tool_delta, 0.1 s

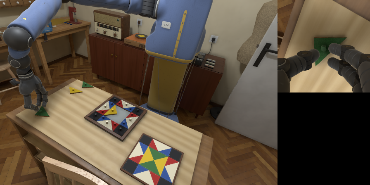R -476 595 605, 1 100 1, 9 -1 100, 16, tips 0 -20 177, 15 18 178, -15 19 179. Base. Camera 663, 6 60 80, 100 -9 0

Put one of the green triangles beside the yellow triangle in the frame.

R508499504500501502499t500501500i500500500m500500500 B500500500
